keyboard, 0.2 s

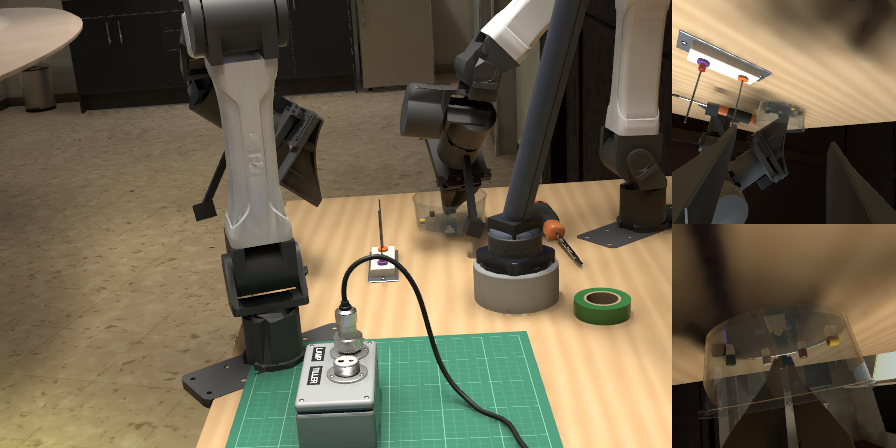R 134 425 1305, -19 68 71, -97 -2 -24, 8. L -77 349 1189, 69 65 32, -42 0 91, 75. Camera 1301, -3 32 95, 100 9 0

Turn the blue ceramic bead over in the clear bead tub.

R> a1 f6 w1 x1
